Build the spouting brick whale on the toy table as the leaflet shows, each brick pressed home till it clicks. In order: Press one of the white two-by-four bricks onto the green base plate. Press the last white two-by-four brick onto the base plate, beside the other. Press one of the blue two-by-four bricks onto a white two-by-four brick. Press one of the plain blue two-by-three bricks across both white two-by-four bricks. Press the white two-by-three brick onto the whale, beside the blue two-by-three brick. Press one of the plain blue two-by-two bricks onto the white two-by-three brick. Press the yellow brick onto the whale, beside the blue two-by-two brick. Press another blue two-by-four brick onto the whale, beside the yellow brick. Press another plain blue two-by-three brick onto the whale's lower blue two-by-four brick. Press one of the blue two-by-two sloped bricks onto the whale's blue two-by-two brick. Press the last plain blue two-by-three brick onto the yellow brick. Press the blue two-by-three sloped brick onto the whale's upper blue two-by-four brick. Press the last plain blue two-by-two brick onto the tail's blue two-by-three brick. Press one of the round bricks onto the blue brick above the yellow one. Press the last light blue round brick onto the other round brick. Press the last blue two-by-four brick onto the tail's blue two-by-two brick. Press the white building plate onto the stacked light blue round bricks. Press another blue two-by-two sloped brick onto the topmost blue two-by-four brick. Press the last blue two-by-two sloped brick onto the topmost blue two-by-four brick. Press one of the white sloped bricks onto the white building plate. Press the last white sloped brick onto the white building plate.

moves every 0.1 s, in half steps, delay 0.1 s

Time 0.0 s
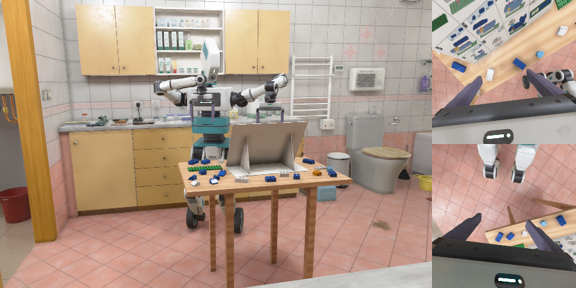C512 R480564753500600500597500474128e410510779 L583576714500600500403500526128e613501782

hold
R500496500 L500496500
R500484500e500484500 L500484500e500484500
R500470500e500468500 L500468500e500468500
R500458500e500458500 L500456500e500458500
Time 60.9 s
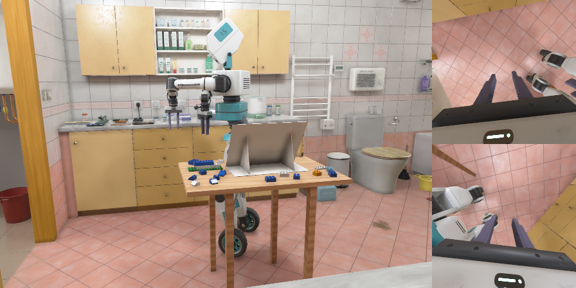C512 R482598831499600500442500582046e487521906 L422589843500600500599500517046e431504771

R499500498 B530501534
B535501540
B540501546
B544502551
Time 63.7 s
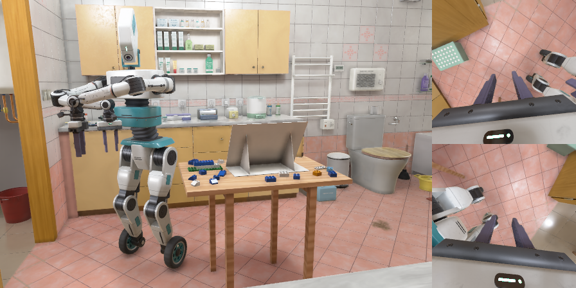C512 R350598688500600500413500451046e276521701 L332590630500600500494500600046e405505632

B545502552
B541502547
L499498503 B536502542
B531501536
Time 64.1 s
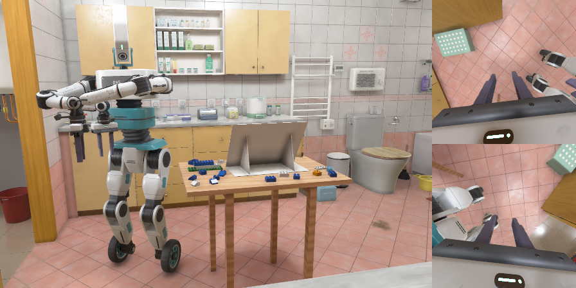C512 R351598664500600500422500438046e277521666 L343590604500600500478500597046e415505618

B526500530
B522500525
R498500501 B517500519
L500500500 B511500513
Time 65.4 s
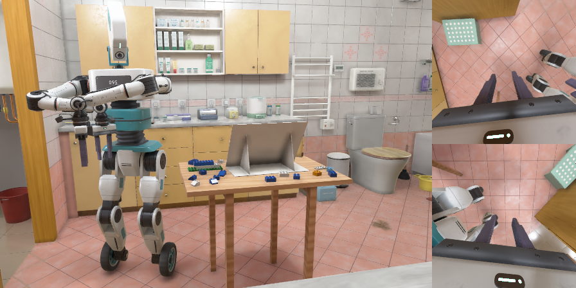C512 R355598647500600500430500429046e281522639 L354589587500600500466500594046e423505609

B529500517
B537501522
B545501527
B552502531
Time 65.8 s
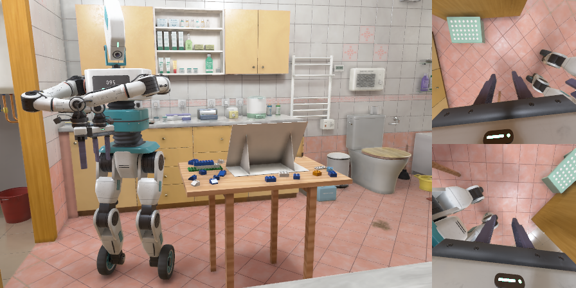C512 R356598635500600500433500425046e282522624 L357589575500600500462500592046e426505600

L502502499 B558502535
B563502538
B566502539
B567503540
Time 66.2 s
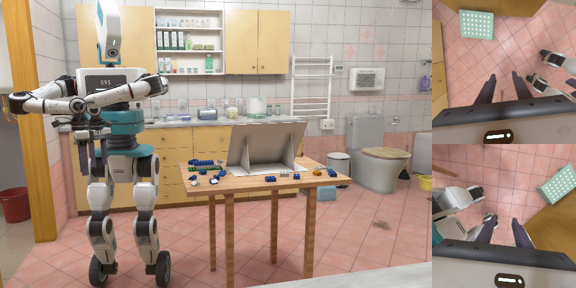C512 R360598609500600500442500419046e288522590 L369589549500600500452500588046e434505581

B567503540
B566502540
B564502538
B560502536
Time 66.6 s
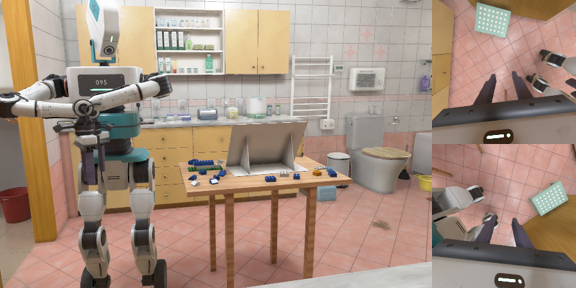C512 R369598579500600500452500412046e300522551 L385590520500600500442500581046e446505561

B554502533
B548502529
B540501524
B532500519
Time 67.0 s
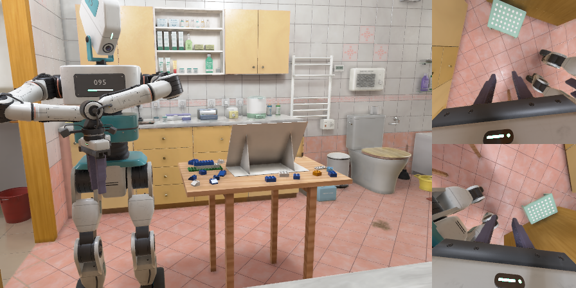C512 R379598555500600500461500408046e313522520 L401590498500600500434500575046e458505545

L498498501 B523500514
B513500508
B505500503
B504500503
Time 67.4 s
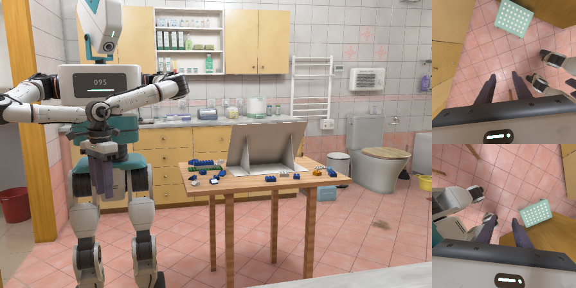C512 R385598544500600500466500406046e320522507 L409590489500600500430500572046e463505538

B509500508
L501502497 B516500514
B523500519
B529501524
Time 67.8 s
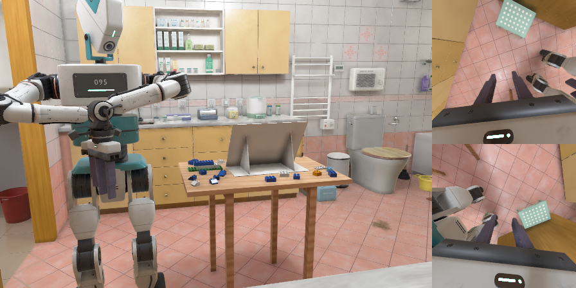C512 R387598541500600500468500405046e324522502 L412589486500600500429500570046e465505536

B534501529
B539501533
L503500501 B545501537
B549502541
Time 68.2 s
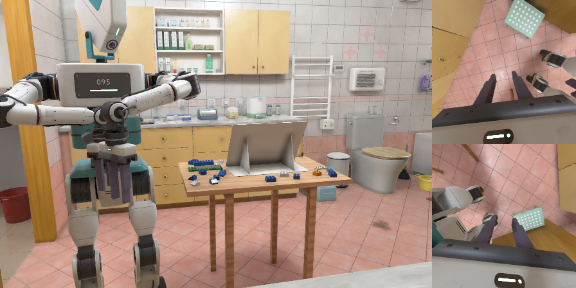C512 R397598529500600500476500403046e337522484 L426589476500600500423500564046e475505530

B553503546
B557503549
B561503552
B564503554
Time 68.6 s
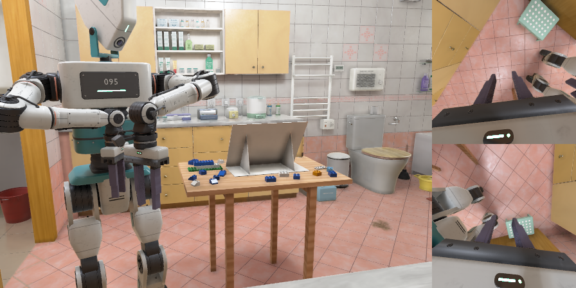C512 R415598510500600500490500401046e362522458 L452589462500600500415500552046e492505523

B566503556
B568504558
R501500502 B570504560
B572504561
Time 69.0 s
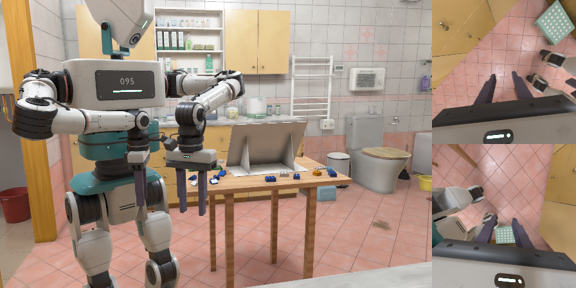C512 R440598491500600500507500400046e397522430 L485589450500600500407500537046e515505517

B572504562
B572504562
L501500502 B572504561
B571504560
